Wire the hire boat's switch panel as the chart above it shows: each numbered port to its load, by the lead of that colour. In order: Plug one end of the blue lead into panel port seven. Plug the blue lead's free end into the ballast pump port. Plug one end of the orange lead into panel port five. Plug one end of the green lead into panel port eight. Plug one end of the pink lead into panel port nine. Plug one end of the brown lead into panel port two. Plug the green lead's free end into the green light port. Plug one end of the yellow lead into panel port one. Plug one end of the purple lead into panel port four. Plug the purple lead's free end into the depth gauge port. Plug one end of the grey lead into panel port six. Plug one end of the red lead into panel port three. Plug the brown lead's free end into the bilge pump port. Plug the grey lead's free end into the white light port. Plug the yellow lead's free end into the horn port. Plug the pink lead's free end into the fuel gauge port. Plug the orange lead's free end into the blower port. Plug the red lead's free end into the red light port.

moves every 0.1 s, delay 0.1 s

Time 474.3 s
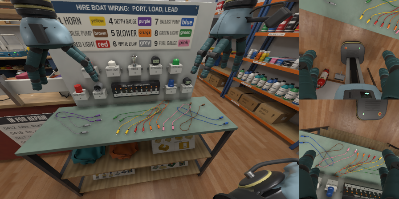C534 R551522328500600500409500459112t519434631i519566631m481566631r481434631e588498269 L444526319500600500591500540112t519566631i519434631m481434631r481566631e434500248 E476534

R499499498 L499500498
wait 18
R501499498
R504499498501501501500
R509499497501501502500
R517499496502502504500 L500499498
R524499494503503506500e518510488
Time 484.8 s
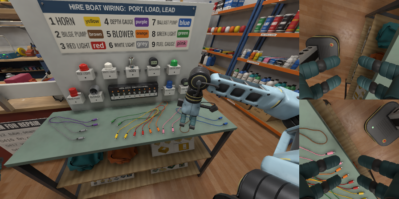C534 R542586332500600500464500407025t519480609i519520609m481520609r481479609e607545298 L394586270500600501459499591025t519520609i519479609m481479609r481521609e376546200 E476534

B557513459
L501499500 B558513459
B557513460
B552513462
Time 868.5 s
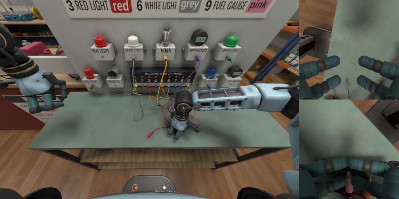C548 R540626307512598487429500430000t519492605i519505604m481511607r481488608e602545292 L419570309500600500473500596026t519521609i519479609m481479609r481521609e376542252 E500548

R522498484497494497500
R523499484497494497500
R522500486497494496500r500503500
R519501488497496496500m500498500r500503499
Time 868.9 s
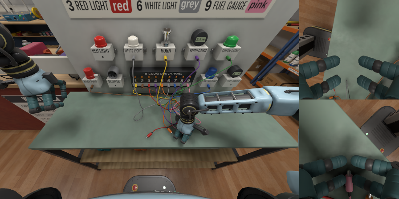C548 R547625302516598485433500426005t519489609i519510609m481512610r481488610e606545288 L419570310500600500473500596026t519521609i519479609m481479609r481521609e376542252 E500548

R515501491498497497500r500503499
R510501493498498498500m500498499
R506501496m500497499r500503498
hold
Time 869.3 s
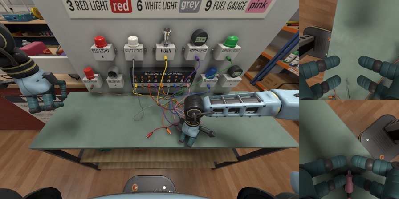C548 R552625299520597484436500423006t519489609i519511609m481512610r481488610e609545285 L419570310500600500473500596026t519521609i519479609m481479609r481521609e376542252 E500548

Rr500504498
Rm500497499
Rr500504498
hold
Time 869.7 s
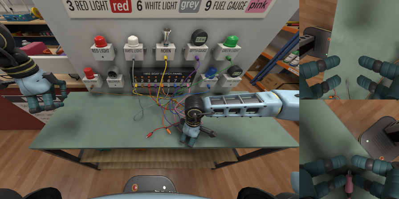C548 R553625299520596483436500423006t519489609i519511609m481512610r481488610e609545285 L419570310500600500473500596026t519521609i519479609m481479609r481521609e376542252 E500548

Rm500496499
Rm500496498r500504497
hold
Rm500496498r500505497
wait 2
Rm500495498
hold
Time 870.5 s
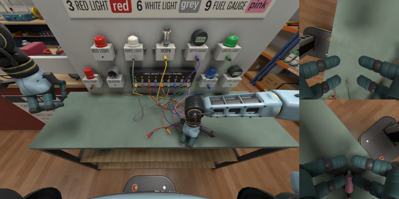C548 R553625299520596483436500423006t519489609i519511609m481512610r481488609e609545285 L419570310500600500473500596026t519521609i519479609m481479609r481521609e376542252 E500548

hold
Rm500495497
Rr500506497
hold
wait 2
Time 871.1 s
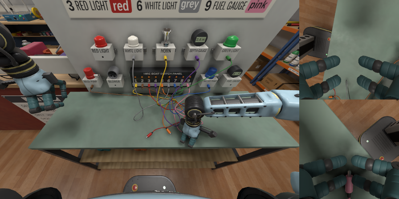C548 R553625299520596483436500423006t519489609i519511609m481511609r481489610e609545285 L419570310500600500473500596026t519521609i519479609m481479609r481521609e376542252 E500548

Rr500506496
Rt500496500i500504500m500498498r500502497
Rt500490500i500510500m500506498r500495497
Rm500507498r500493497
Rm500508498r500493498
